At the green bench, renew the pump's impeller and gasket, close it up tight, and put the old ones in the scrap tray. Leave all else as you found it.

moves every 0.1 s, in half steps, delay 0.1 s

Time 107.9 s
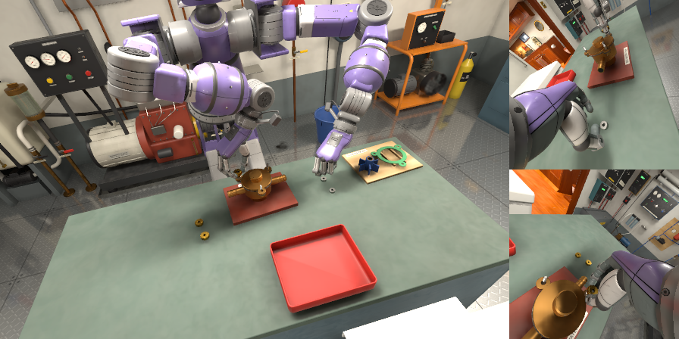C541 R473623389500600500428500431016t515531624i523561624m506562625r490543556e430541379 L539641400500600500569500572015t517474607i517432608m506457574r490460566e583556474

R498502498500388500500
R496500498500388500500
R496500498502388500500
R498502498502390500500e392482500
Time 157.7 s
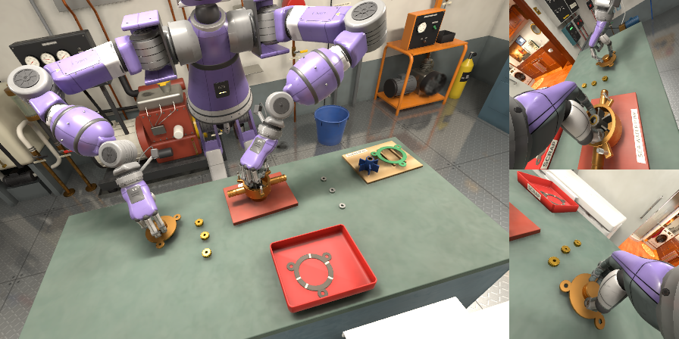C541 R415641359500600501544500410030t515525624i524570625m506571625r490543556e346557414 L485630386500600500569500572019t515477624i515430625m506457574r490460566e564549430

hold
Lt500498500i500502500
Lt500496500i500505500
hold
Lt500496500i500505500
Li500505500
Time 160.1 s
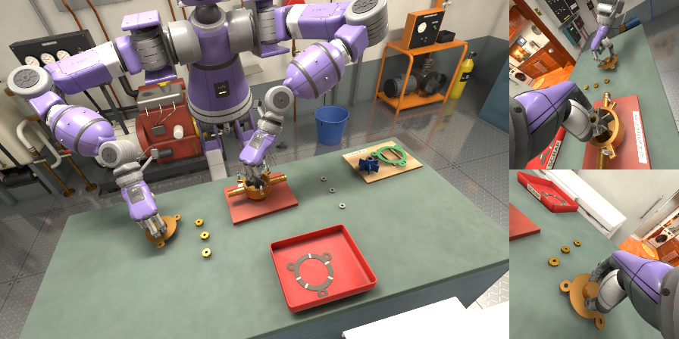C541 R415641359500600501544500410030t515525624i524570625m506571625r490543556e346557414 L485623385500600500569500572008t515469624i515438625m506455563r490458557e564543431

L506436494500498500500e502452514
L517446481500492500500r500499499e500464512
L531456461500486500500e500462514
L548476440502480500500
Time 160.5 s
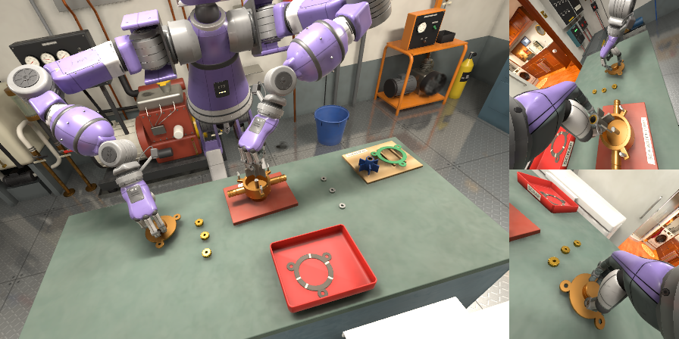C541 R415641359500600501544500410030t515525624i524570625m506571625r490543556e346557414 L489611381500600500565500576008t515469624i515438625m506455563r490457556e564534434

Rt502519495m500489496 L559490424500474500500
L567494414500470500500
L569500414500470500500e492504488
L571500410500470500500e487506482
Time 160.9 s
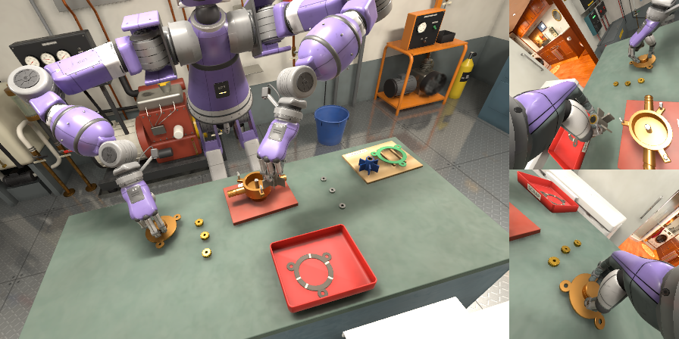C541 R415641359500600501544500410030t515525624i524570625m506571625r490543556e346557414 L500610366499600501551500586008t515469624i515438625m506455563r490457556e564534434

L571500408498470498500e483510477
L571500410498470498500e481512473
L571498412498470498500e477516471
L569498410500468500500e471524463
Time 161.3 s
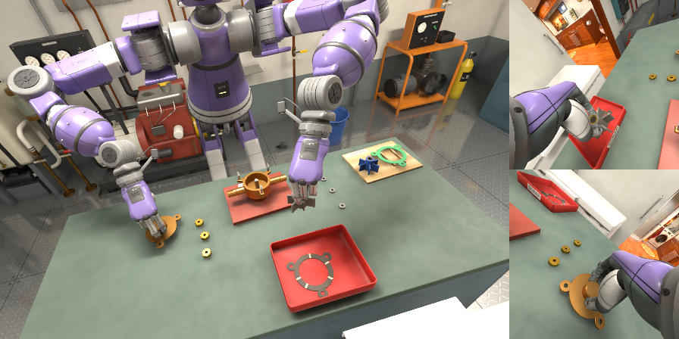C541 R415641359500600501544500410030t515525624i524570625m506570625r490543556e346557414 L517610344500600500528500596008t515469624i515438625m506455563r490457556e560537428

L569502410500468500500e465528459
L567504414498470498500e461530459
L563510420498474498500e454538456
L554528432498478498500e452548456
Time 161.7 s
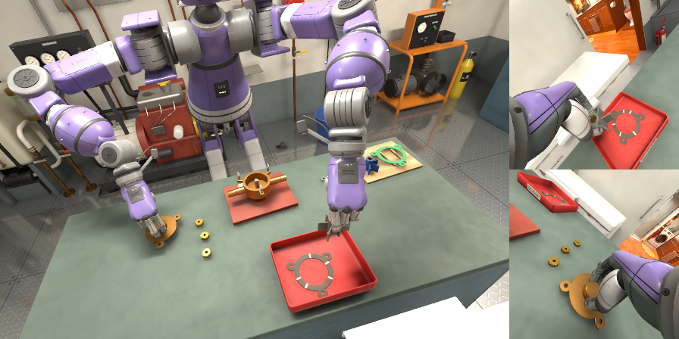C541 R415641359500600501544500410030t515525624i524570625m506570625r490543556e346557414 L531610326499600501507499600008t515469624i515438625m506455563r490457556e552544420

L538552449498482498500e455558464
L521578469e461564473
L510596488498496498500e467568479
L504596496e472566487
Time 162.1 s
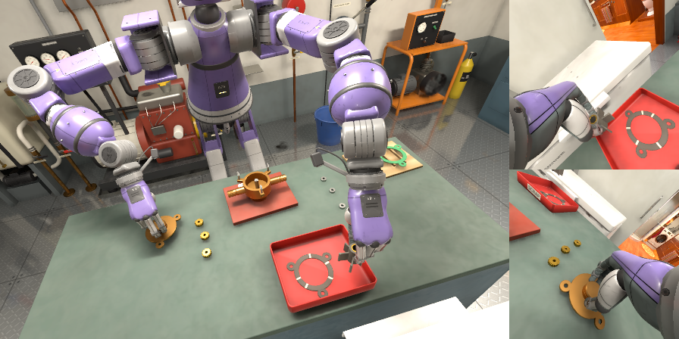C541 R415641359500600501544500410030t515525624i524570625m506570625r490543556e346557414 L537625318500600500499500600008t515469624i515438625m506455563r490457556e543557414

L500584500e474560489
L498564502e476546491
L500542500e480532493
L500524500e488520494
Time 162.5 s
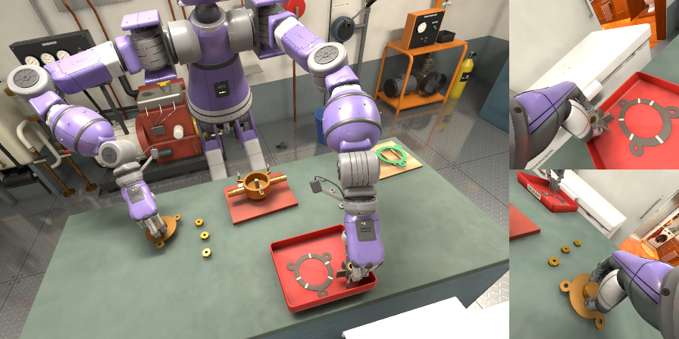C541 R415641359500600501544500410030t515525624i524570625m506570625r490543556e346557414 L537639318500600500498500600008t515469624i515438625m506455563r490457556e538567413

L500512500e494512496
Le498506498
hold
L500500502
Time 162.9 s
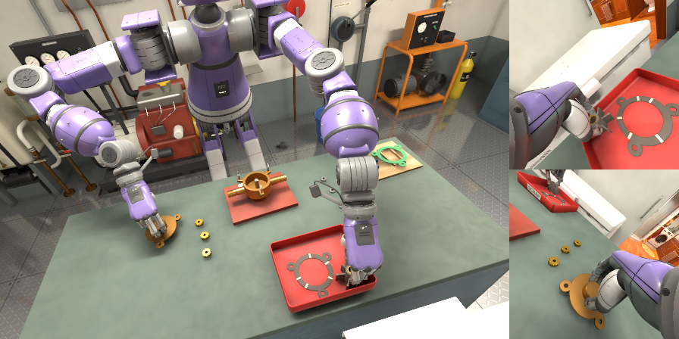C541 R415641359500600501544500410030t515525624i524570625m506570625r490543556e346557414 L537641318500600500498500600008t515469624i515438625m506455563r490457556e537568413

hold
hold
hold
L500506500t502480493i504521492
L500506500500498500500t499500500i500501500
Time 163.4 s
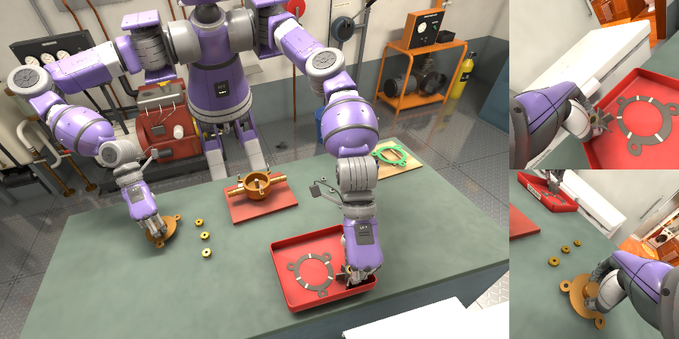C541 R415641359500600501544500410030t515525624i524570625m506570625r490543556e346557414 L537641318500600500498500600008t515469624i515438625m506455563r490457556e537568413

L500502500t500501500i499499500
L500494500t500501500i499498500
L500472500t501501500i500498500
L500450500t500502500i500498500e524456501
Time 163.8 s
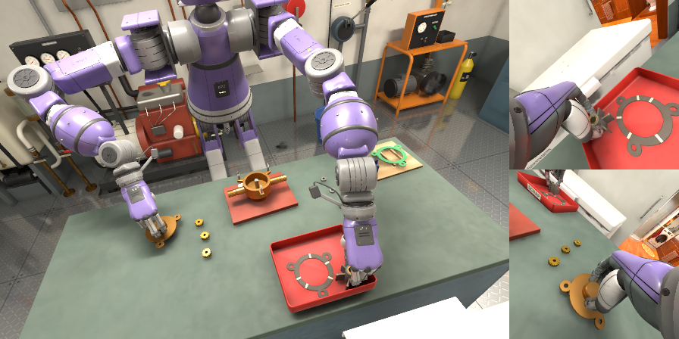C541 R415641359500600501544500410030t515525624i524570625m506570625r490543556e346557414 L537641318500600500498500600011t515472624i515435626m506455563r490457556e537568413

L500444500t500506500i500494500m500500502r500502504e522454503
L500454502i500496500m500501507r500501505e518464503
L500474502t500503500m500501509r500501505e510480502
Lr500501506
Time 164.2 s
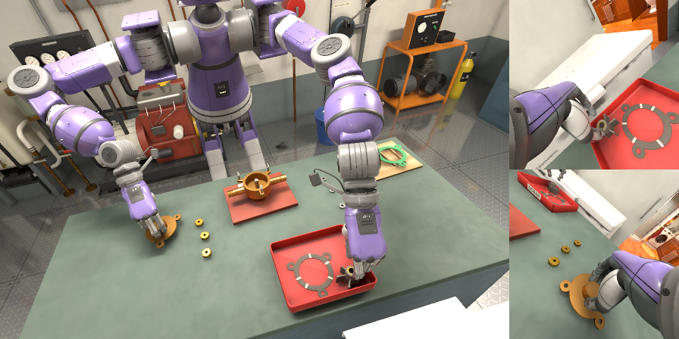C541 R415641359500600501544500410030t515525624i524570625m506570625r490543556e346557414 L537631318500600499498501600018t515476624i515430626m506456566r490458559e541560413

L500498500m500500504
Lm500500502r500501504
Lm500500502
hold
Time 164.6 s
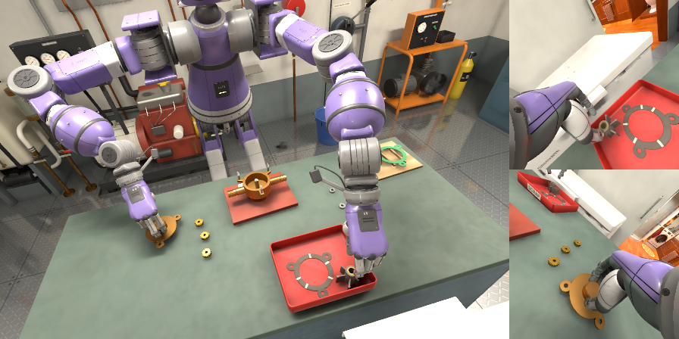C541 R415641359500600501544500410030t515525624i524570625m506570625r490543556e346557414 L537630318500600500498500600018t515477624i515430626m507457574r490460566e542559413

Lt500501500i500498500
Lt500508502i501489502m499499512
Lt500521502i503477501m498489532
Lt500530500i507470499m497463547
Lt500527497i506476497m500442538
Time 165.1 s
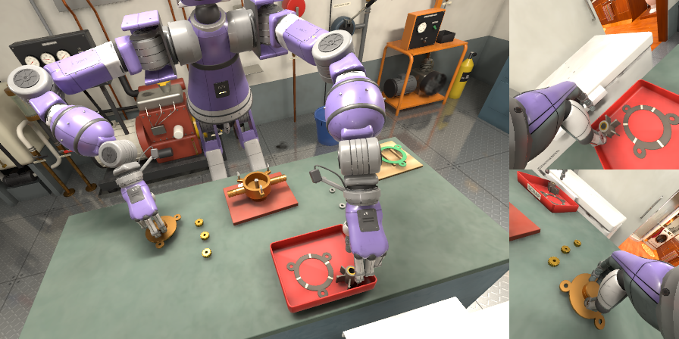C541 R415641359500600501544500410030t515525624i524570625m506570625r490543556e346557414 L537630318500600500498500600042t515490626i517413627m505453597r490460566e542559413

Li505486497m502453518
Lm502471503
Lm501488499
hold
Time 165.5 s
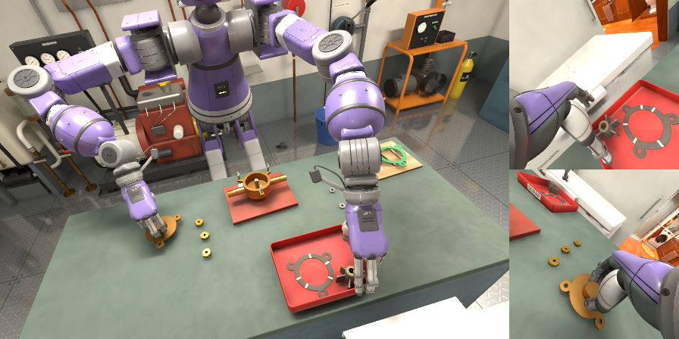C541 R415641359500600501544500410030t515525624i524570625m506570625r490543556e346557414 L537630318500600500498500600096t515512623i523394624m506396625r490460566e542559413

hold
L506500510500502500500t500490501i500505501m500507500
Rt501519495i499490497 L511500526500506500500t500485501i500511501m500513500
L522498549500508500500t500485501i500512501m500513500
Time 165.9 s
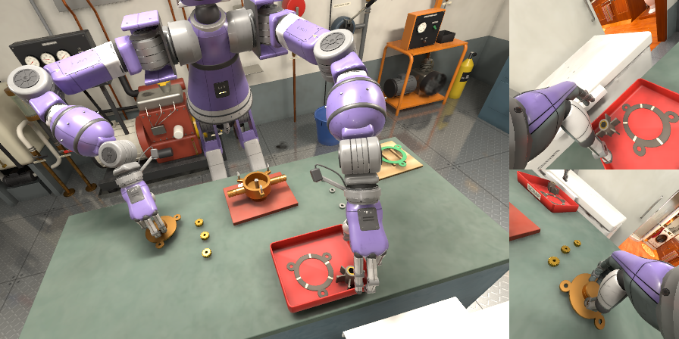C541 R415641359500600501544500410030t515525624i524570625m506570625r490543556e346557414 L537630320500600500499500600094t515507624i523397625m506398625r490460566e543559414

L530500571500510500500t500488500i500512500m500512500
L539500589500514502500t500487500i500511500m500512500e582464565
L541500601502516502500t500486500i500511500m500512500
L544498607502516502500t500487500i500511500m500512500
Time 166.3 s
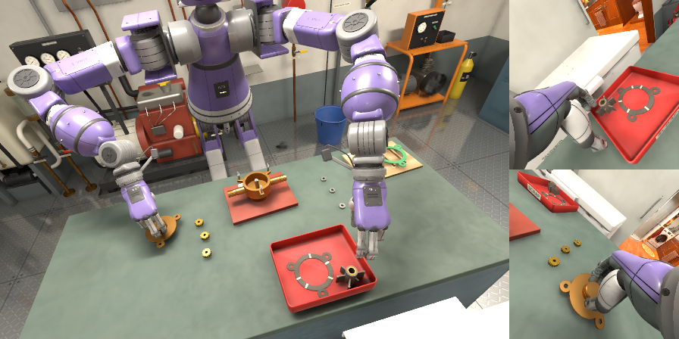C541 R415641359500600501544500410030t514524624i524569625m506570625r490543556e346557414 L544630335500600499507501600061t515490624i523413625m506414625r490460566e558552424

L544500609502518502500t500490500i500512500m500512500
L544500609502518500500t500498500i500512500m500507500
L544498609500518500500t500498500i500505500m500505500
L546498607500516500500t500501500m501500500
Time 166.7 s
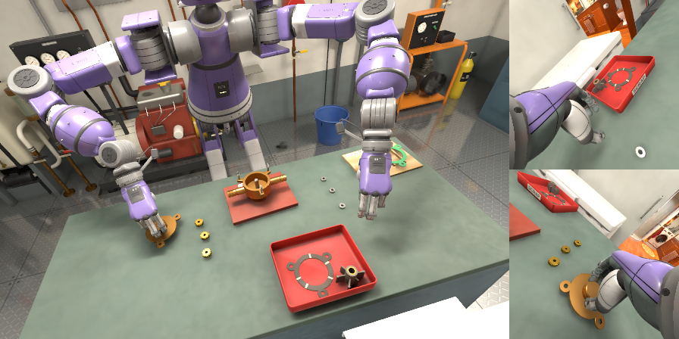C541 R415641359500600501544500410030t514524624i524569625m506570625r490543556e346557414 L553630357500600499520500598037t515480624i523428626m506427625r490460566e573549444

L548500608502516502500t501490498i500504499m500505499r500500499
L546500607502518502500t500499500i500502500m500502500r500500501
L546500607502518500500t501491498i500505499m500504499r500500499
L544498605502518500500t501482495i499510498m500509497r500500498
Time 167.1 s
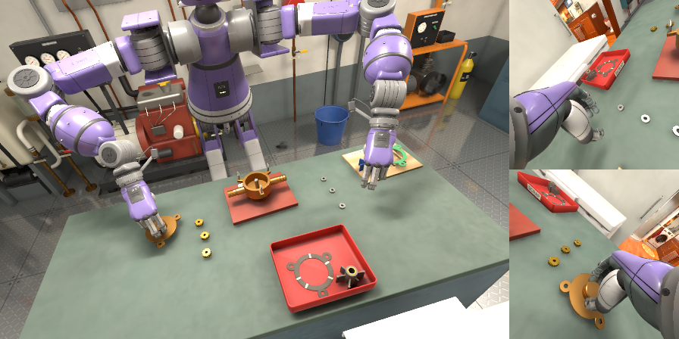C541 R415641359500600501544500410030t514524624i524569625m506570625r490543556e346557414 L563629380500600499531501595030t515475624i523430625m506430625r490460566e582551467

L544500605502518500500t500502500i500499500m500499500r500500501
L541500597500516502500t499508502r500500501
L535500581500512502500m500494502
L524500557502508500500
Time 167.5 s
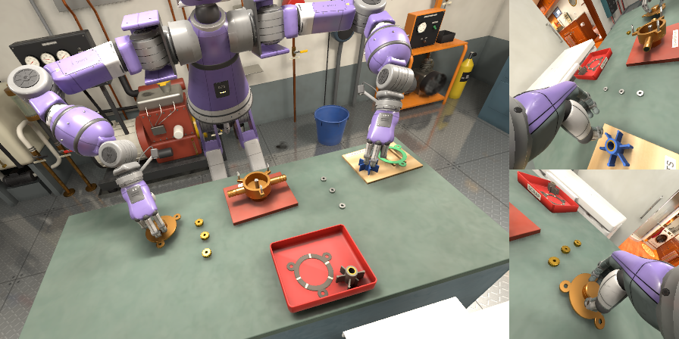C541 R415641359500600501544500410030t514524624i524569625m506570625r490543556e346557414 L572629401500600499542501591028t515474624i523431625m506431624r490460566e584554488

L515500536502506500500
L509500516
hold
hold
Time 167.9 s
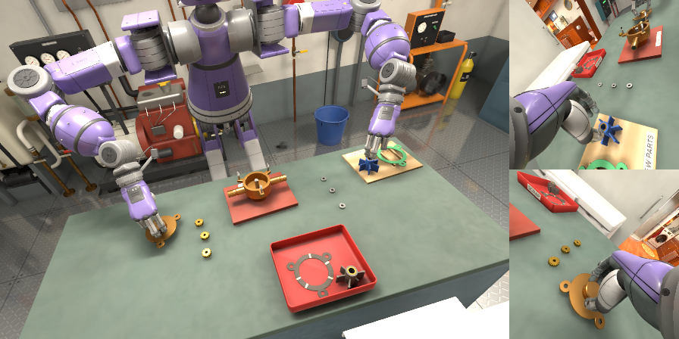C541 R415641359500600501544500410030t514524624i524569625m506570625r490543556e346557414 L575629407500600500546501589032t515477624i523430625m506430625r490460566e582555496

hold
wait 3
L500508502
L500518502
L502530502
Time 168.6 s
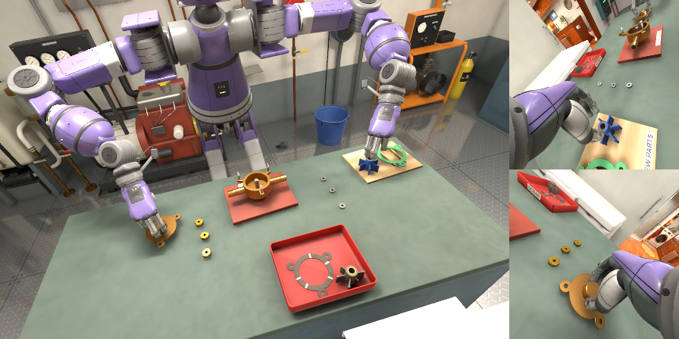C541 R415641359500600501544500410030t514524624i524569625m506570625r490543556e346557414 L575630408500600500545500589032t515477624i523430625m506430625r490460566e583555496

L502538500
L500536500
Rt503519495i498491498m500489496 L500530502
L500516502
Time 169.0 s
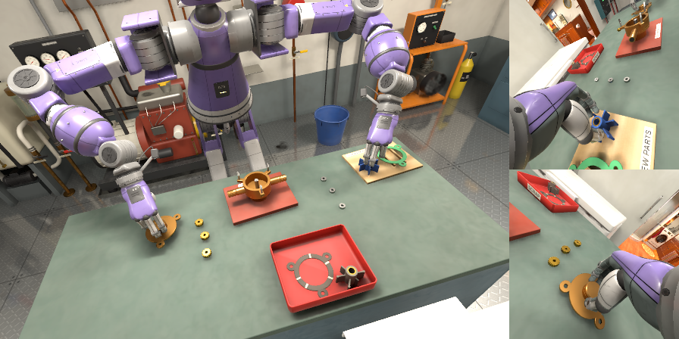C541 R415641359500600501544500410030t514524624i524569625m506570625r490543556e346557414 L575638408500600500546500589032t515477624i523430625m506430625r490460566e583556493

hold
hold
Lt500494500i500504500m500504501
hold
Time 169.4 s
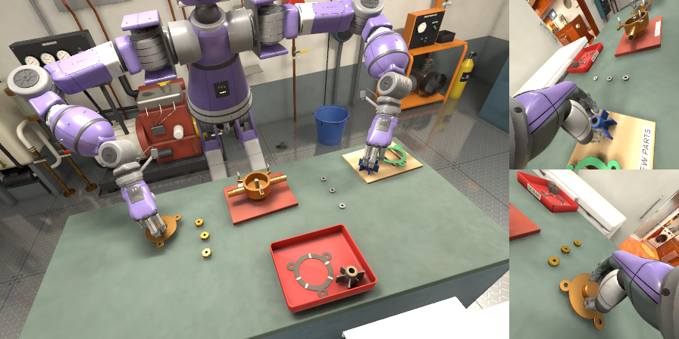C541 R415641359500600501544500410030t516524624i524570625m506570625r490543556e346557414 L575639408500600500546500589032t515477624i523430625m506430625r490460566e583556493

L500502500t500494500i500504500
L500502500t500499500i500504500m500505500
Li500504500m500505500
Lt500500499i500504500m500505500
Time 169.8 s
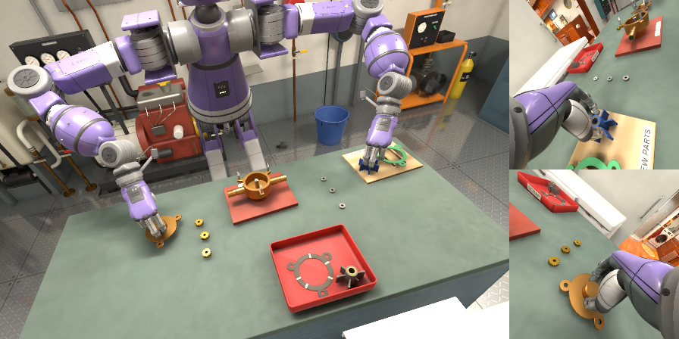C541 R415641359500600501544500410030t516524624i524570625m506570625r490543556e346557414 L575639408500600500545500589023t515473625i523435625m506435625r490460566e583556493

Rt500519495 Li500504500m500505500
Li500504500m500504500
Li500505500m500504500
Lt500499500i500505500m500499500
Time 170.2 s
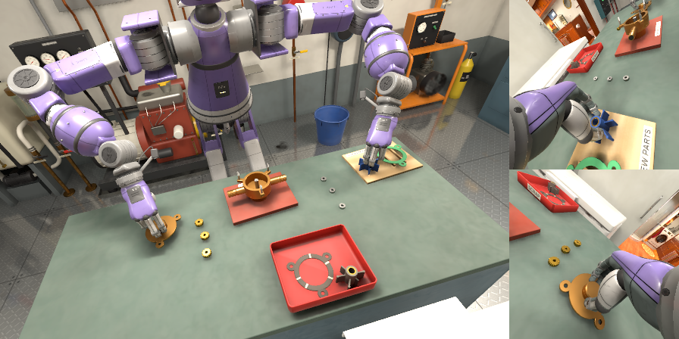C541 R415641359500600501544500410030t515524624i524569625m506570625r490543556e346557414 L575639408500600500546500589020t515475624i523440625m506440625r490460566e583556493

Li501500500m500499500
Lt501487497i499503498m500504498r500500499
L500496500t503477493i498508496m499510496r500500497
L500488500t503471490i497513495m499513494
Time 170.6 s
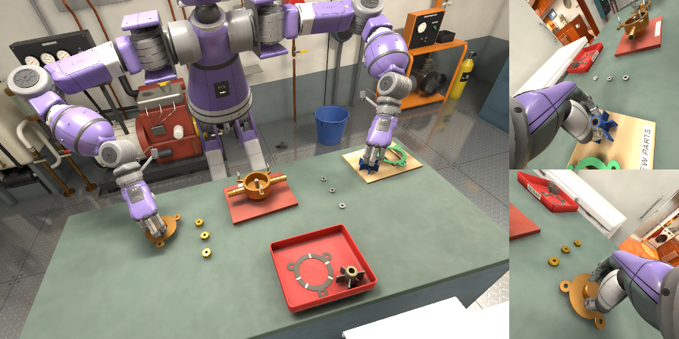C541 R415641359500600501544500410030t515524624i524569625m506570625r490543556e346557414 L575639408500600500546500589017t515473624i523441625m506441625r490460565e583556493

L500468500i498514495r500500497
L500448500m500513494r500500497
L500428500i498515494
L500414500r500500497
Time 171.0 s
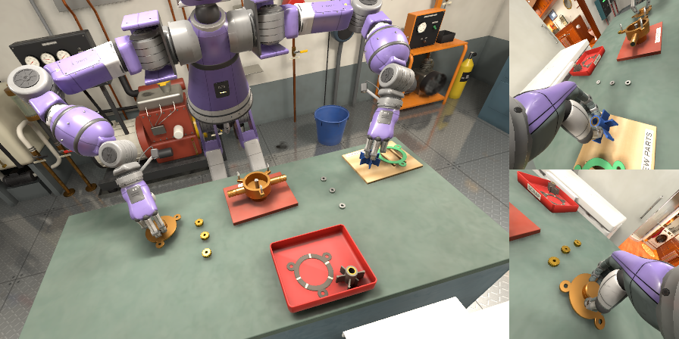C541 R415641359500600501544500410030t515524624i524569625m506570625r490543556e346557414 L575629408500600500545500589016t515472624i524441625m507441625r490460561e582555497

L494410498
L484420497r500499497
L462438489
L437460484
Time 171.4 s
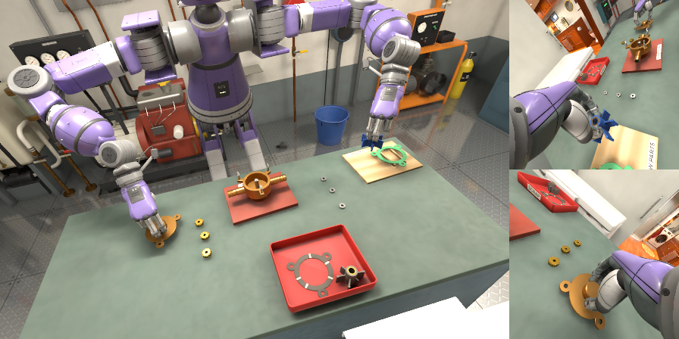C541 R415641359500600501544500410030t515524624i524569625m506570625r490543556e346557414 L573613407500600500545500589016t515472624i524441625m507441625r490459558e582554500

L413480477r500499498
L395492474
L389498474
L389500474e508486438
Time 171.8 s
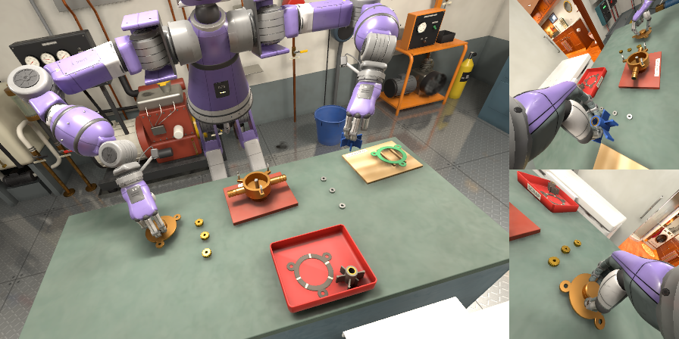C541 R415641359500600501544501410030t515524624i524569625m506570625r490543556e346557414 L554609402500600500546500589016t515472624i524441625m507441625r490458556e583553496

L387500472e507480426
L389500472e501482416
L391502474e497482408
L389498474e489480398
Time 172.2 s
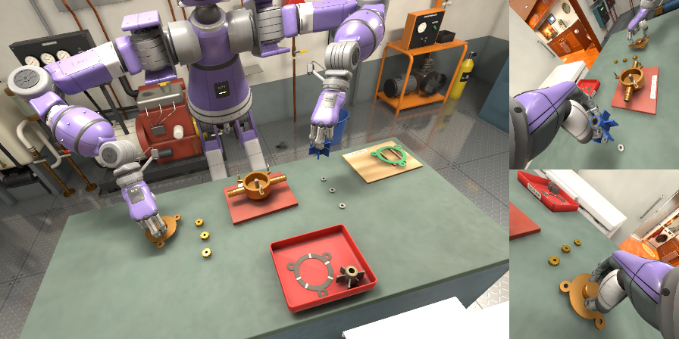C541 R415641359500600501544500410030t515524624i524569625m506570625r490543556e346557414 L527609396500600500546500589016t515472624i524441625m507441625r490458556e583549475

L389498474500500500500e478488389
L391498472e470494387
L387500472e460496383
L393504474t504473491r500499500e448498388
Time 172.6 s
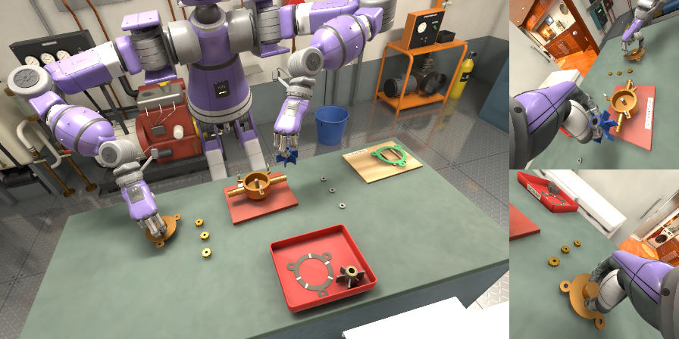C541 R415641359500600501544501410030t515524624i524569625m506570625r490543556e346557414 L506609391500600500546500589016t515472624i524441625m507441625r490458556e579547457

L403510477
L425522483
L454532490
L478534495
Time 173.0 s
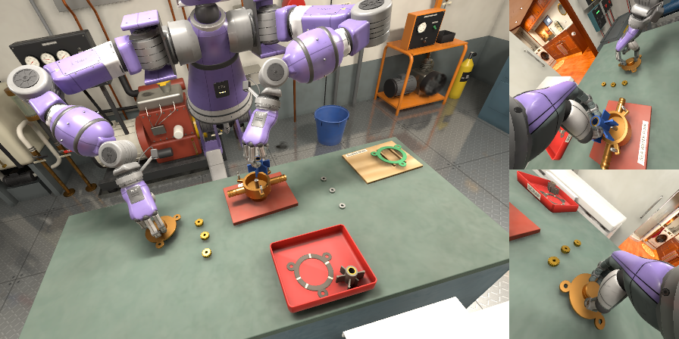C541 R415641359500600501544501410030t515524624i524569625m506570625r490543556e346557414 L486614386500600500546500589016t515472624i524441625m507441625r490457556e567549434

L492528498
L498518500
hold
hold
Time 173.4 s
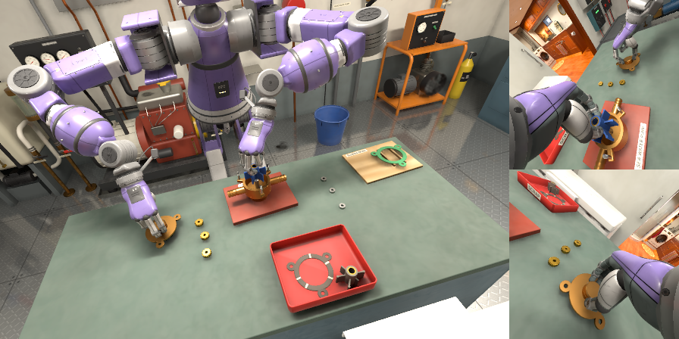C541 R415641359500600501544500410030t515524624i524569625m506570625r490543556e346557414 L485618386500600500546500589016t515472624i524441625m507441625r490457556e566552433

hold
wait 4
L500502500496500498500
L498504500494500498500
L498508500494500498500
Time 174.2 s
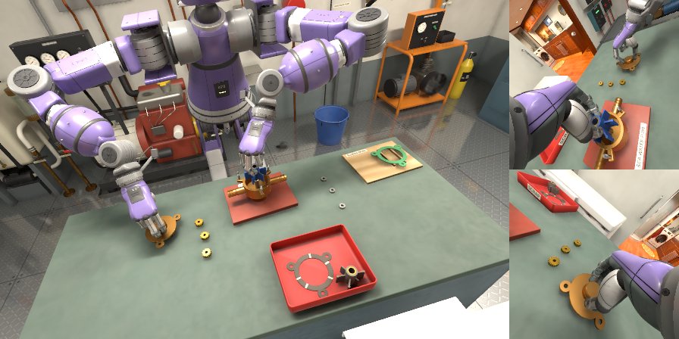C541 R415641359500600501544500410030t515524624i524569625m506570625r490543556e346557414 L485618386500600499546501589016t515472624i524441625m507441625r490457556e566553433

L498512500494500498500
L500516500t505473490m498514493e496508496
L500518500
L500520500
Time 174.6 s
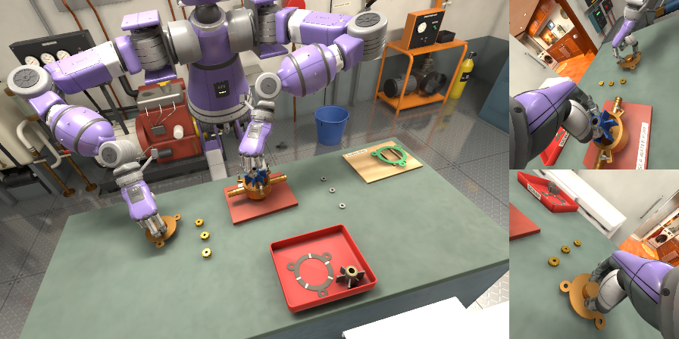C541 R415641359500600501544501410030t515524624i524569625m506570625r490543556e346557414 L485621385502600495546504589016t515472624i524441625m506441625r490457556e566555432

L500524502
L502528502
L502532502
L502528500
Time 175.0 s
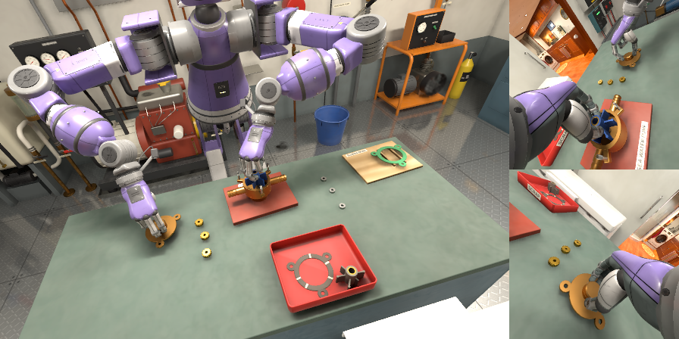C541 R415641359500600501544500410030t515524624i524569625m506570625r490543556e346557414 L485624385501600495546504589016t516472624i524441625m505442624r490457556e565558432

L500522500
L500516502
hold
hold
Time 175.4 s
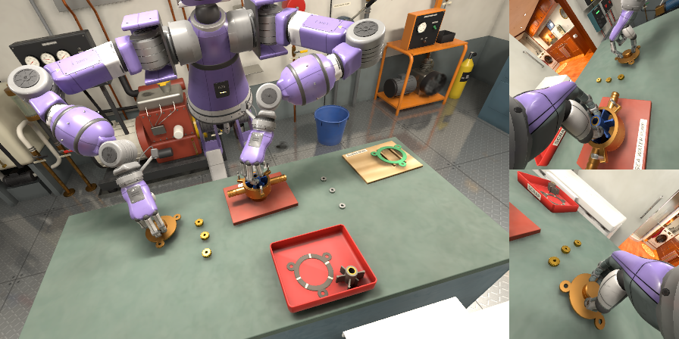C541 R415641359500600501544500410030t515524624i524569625m506570625r490543556e346557414 L485627385502600495546504589016t516472624i524441625m505442624r490457556e565560432

Lt503473490m500512494
hold
hold
hold
L502512500
